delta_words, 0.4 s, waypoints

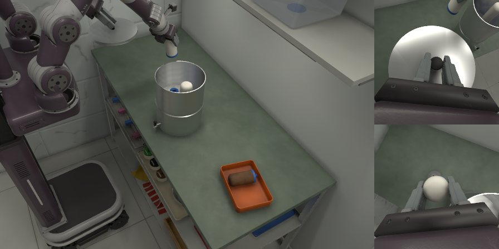R -40 742 1170, 26 80 54, 90 0 -43, 47. L -289 707 1232, 67 74 -1, -1 0 -100, 27. Base. Camera 1051, 3 73 68, 100 -4 0

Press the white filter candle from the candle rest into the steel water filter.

R right 7 up 51 near 83 tipnear 1 cw 6 tipleft 1 close 10 L up 1 tipaway 0 close 27 B500500500
